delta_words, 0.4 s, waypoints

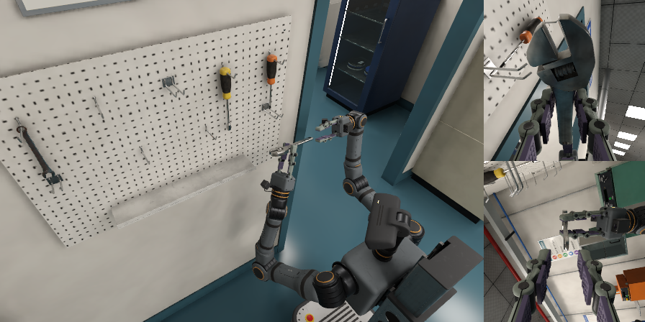R 301 705 898, -79 -13 -59, 10 93 -34, 32. L 167 691 793, 18 -83 53, 62 -33 -71, 24. Camera 829, 0 69 73, 100 0 0

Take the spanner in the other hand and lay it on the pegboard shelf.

R right 1 down 24 L down 24 near 1 tipaway 0 close 24
